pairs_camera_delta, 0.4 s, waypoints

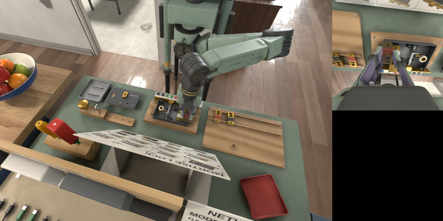R 86 10 704, 2 54 84, -98 -16 12, 25. Base. Camera 687, -2 -54 -84

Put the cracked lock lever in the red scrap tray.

position x=+92 y=+96 z=-57 rotation rx=-0.5 ry=-10.9 rz=-17.0 grip=-9 | base forward=+0 left=+0 turn_left=+0.0
